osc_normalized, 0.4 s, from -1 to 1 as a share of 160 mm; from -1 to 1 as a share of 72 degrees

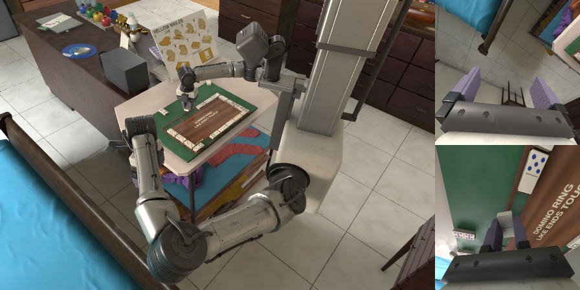R 577 -335 60, 0 0 -100, -100 -5 0, 23. L 438 281 303, 0 0 -100, 0 -100 0, 94. Base. Camera 90 761 1010, 20 -67 -72, -95 -31 3

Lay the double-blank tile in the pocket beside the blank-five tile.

[-0.119, -0.092, -0.067, 0.005, 0.007, -0.292, 0.62, 0.000, 0.000, 0.000, 0.000, 0.000, 0.000, -1.00, 0.000, 0.000, 0.000]
